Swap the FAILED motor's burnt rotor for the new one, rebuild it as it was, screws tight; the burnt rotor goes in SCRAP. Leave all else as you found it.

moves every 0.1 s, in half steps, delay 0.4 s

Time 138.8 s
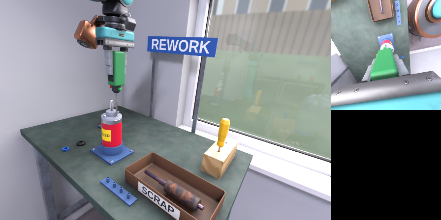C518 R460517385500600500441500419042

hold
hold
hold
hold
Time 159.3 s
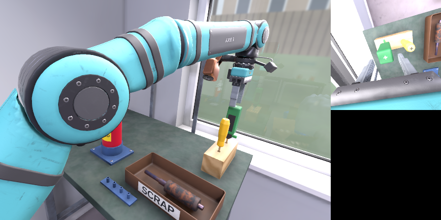C518 R567534393500600500437500422064

R353506493500532500476
R352518494502532500500
R351522492502532500500
R350522494502532500500
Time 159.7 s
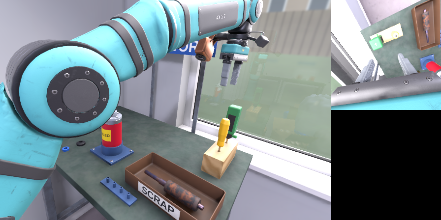C518 R554518393500600500425500433064

R350522494502532502500
R352522494500534502500
R352522494500534502500
R351522492500532500500
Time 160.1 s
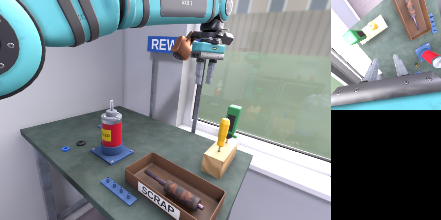C518 R531520392501600500415500447040

R351520492502532500500
R351520492502532500500
R352520494502532502500
R352522494502532502500
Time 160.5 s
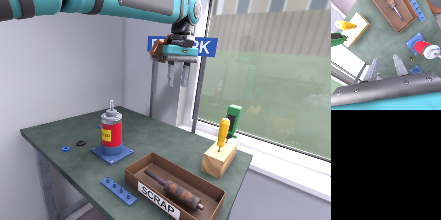C518 R508524392500600500407500464040

R352522494500532502500
R350522494500532500500
R350522494500532500500
R350522494502532500500
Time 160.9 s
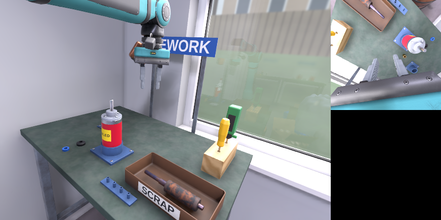C518 R485528391500600500402500481040

R353522493502532500500
R352520494502532502500
R352522494500532502500
R352524494500532502500
